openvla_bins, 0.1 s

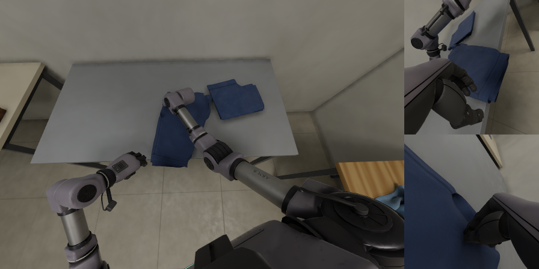R -178 -164 818, 3 9 100, -98 -21 4, 0, tips 15 42 126, 21 51 126, 5 49 126, -11 47 122, -28 49 110. L -276 145 580, -12 25 96, -69 68 -26, 35, tips 15 -22 124, 23 -72 125, 5 -72 125, -13 -72 121, -33 -73 109. Base. Head -25 69. Camera 726, 0 -36 -93

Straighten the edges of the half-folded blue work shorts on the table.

128 129 129 128 128 128 0 128 128 128 128 128 128 128 128 128 128 128 128 128 128 128 128 128 128 128 128 128 92 128 128 128 128 128 128 128 128 128 128 128 128 128 128 128 128 128 128 128 128
